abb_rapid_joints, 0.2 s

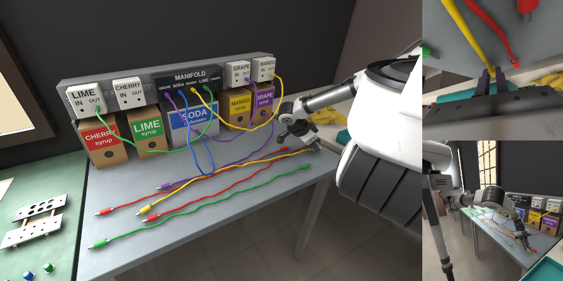R joints 76 103 -123 106 65 -85 142, 597 -386 30, -19 -62 -76, 96 -28 0, 14. Torso joints 645. Base. Camera 184 253 499, 77 -34 -54, -43 -90 -5
MoveAbsJ [76.1,102.7,-123.3,105.9,65.1,-85.0,141.7], vmax, fine, tool0;
g_MoveTo 14.4;
Set_torso [644.5];
Set_base [0.0,0.0,0.0];

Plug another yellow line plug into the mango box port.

MoveAbsJ [80.2,106.8,-120.5,113.1,64.3,-84.6,138.8], vmax, fine, tool0;
g_MoveTo 0.0;
Set_torso [643.6];
